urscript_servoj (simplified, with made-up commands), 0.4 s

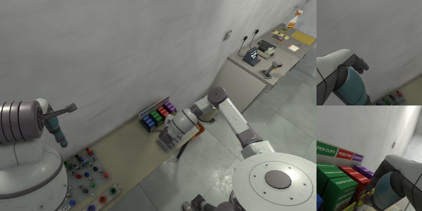R joints 110 28 -128 107 33 -113 154, 712 -233 58, 41 -42 -81, 37 -74 56, 0, tips 22 43 154, 24 73 155, 9 54 93. L joints 118 52 -38 88 69 -115 23, 681 423 686, 0 0 -100, -100 0 0, 119, tips 21 14 152, 30 -130 154, 6 -130 154. Torso joints 494. Base. Camera 280 344 1197, 41 -42 -81, -63 -77 8
right: servoj([1.9175, 0.4880, -2.2349, 1.8617, 0.5741, -1.9732, 2.6855])
right: rq_move(254)
right: set_thumb([0.022, 0.043, 0.154])
right: set_index([0.024, 0.073, 0.155])
right: set_middle([0.009, 0.054, 0.093])
left: servoj([2.0553, 0.9052, -0.6653, 1.5408, 1.2057, -2.0051, 0.4088])
left: rq_move(0)
left: set_thumb([0.021, 0.014, 0.152])
left: set_index([0.030, -0.130, 0.154])
left: set_middle([0.006, -0.130, 0.154])
set_torso([0.494])
set_base([0.000, 0.000, 0.0000])

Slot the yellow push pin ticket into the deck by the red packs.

right: servoj([1.9960, 0.5936, -2.2580, 2.0114, 0.5208, -1.8923, 2.6119])
right: rq_move(255)
right: set_index([0.024, 0.074, 0.155])
right: set_middle([0.009, 0.055, 0.092])
left: servoj([2.0557, 0.9042, -0.6659, 1.5416, 1.2053, -2.0059, 0.4099])
